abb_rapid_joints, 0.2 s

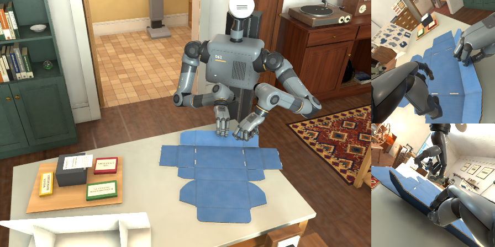R joints 17 13 -56 123 -22 -77 46, 476 77 850, 39 14 -91, 86 31 41, 0, tips 17 41 122, 24 55 125, 6 60 121, -13 55 121. L joints 32 53 -16 121 67 -90 7, 541 195 902, -8 9 -99, -74 66 12, 27, tips 17 -17 107, 27 -76 109, 6 -44 75, -13 -40 67. Torso joints 529. Base. Camera 1755 356 1829, -76 -28 -58, -36 93 1
T_ROB_R: MoveAbsJ [17.3,12.6,-56.3,123.0,-21.5,-76.7,45.5], vmax, fine, tool0;
T_ROB_R: g_MoveTo 0.0;
T_ROB_R: Set_thumb [17.2,41.2,122.2];
T_ROB_R: Set_index [24.2,55.0,124.6];
T_ROB_R: Set_middle [5.6,60.0,120.9];
T_ROB_R: Set_ring [-13.3,55.2,120.6];
T_ROB_L: MoveAbsJ [32.0,52.6,-16.4,120.7,66.7,-90.0,6.9], vmax, fine, tool0;
T_ROB_L: g_MoveTo 26.9;
T_ROB_L: Set_thumb [17.4,-16.7,107.4];
T_ROB_L: Set_index [26.7,-76.2,109.1];
T_ROB_L: Set_middle [5.6,-44.0,75.0];
T_ROB_L: Set_ring [-13.1,-40.0,66.6];
Set_torso [529.3];
Set_base [0.0,0.0,0.0];

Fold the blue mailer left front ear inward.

T_ROB_R: MoveAbsJ [26.9,11.6,-53.1,120.8,-6.8,-88.3,45.5], vmax, fine, tool0;
T_ROB_R: Set_thumb [22.8,69.2,107.8];
T_ROB_R: Set_index [22.2,28.4,109.9];
T_ROB_R: Set_middle [5.6,60.4,120.9];
T_ROB_R: Set_ring [-13.5,52.3,119.4];
T_ROB_L: MoveAbsJ [30.4,53.6,-15.3,122.7,68.0,-90.9,6.9], vmax, fine, tool0;
T_ROB_L: Set_thumb [17.6,-17.1,107.5];
T_ROB_L: Set_index [26.5,-76.4,109.2];
T_ROB_L: Set_middle [5.6,-44.0,75.1];
T_ROB_L: Set_ring [-13.1,-40.0,66.7];
Set_base [-0.1,0.0,0.0];
